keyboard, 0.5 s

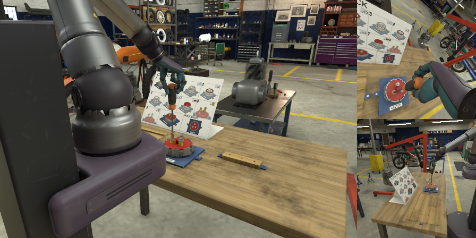R -25 224 936, 0 100 0, 94 0 35, 24, tips 8 27 124, 24 65 125, 7 67 126, -10 43 56, -22 42 51. Base. Camera 489, 0 34 94, 100 0 0

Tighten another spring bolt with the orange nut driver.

> z17 thumb -1 -19 4 index 1 16 2 middle 1 13 2 ring 0 -2 6 little 0 -2 4
